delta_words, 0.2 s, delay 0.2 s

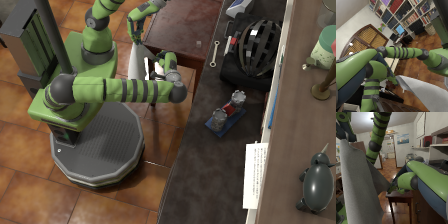R -40 1218 901, -51 68 53, 42 -34 84, 0, tips 16 44 145, 14 53 145, 6 33 70. L -96 1056 872, -10 93 -35, 88 25 40, 0, tips 16 -32 147, 15 -43 145, 7 -36 67. Camera 2548, 1 88 48, 100 -1 0

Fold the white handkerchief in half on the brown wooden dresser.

R right 0t502532492i506467482m501500497 L right 0t501469495i507532480m500500499
